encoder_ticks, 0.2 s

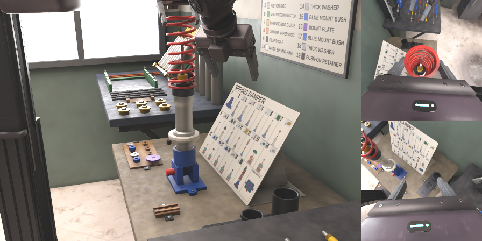R joints 104 71 -122 93 -40 25 -122, 544 -314 412, 29 52 -80, 87 -49 0, 83. L joints 84 46 -83 123 -52 -3 -91, 429 -33 512, 17 -65 -74, -97 -26 0, 84. Torso joints 944. Base. Camera 424 -1138 575, 0 95 -31, 100 -1 -3
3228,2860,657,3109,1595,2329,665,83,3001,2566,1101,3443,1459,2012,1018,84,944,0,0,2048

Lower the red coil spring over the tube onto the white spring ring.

3223,2851,656,3097,1599,2335,666,83,2954,2559,1070,3418,1491,1977,964,73,945,0,0,2048
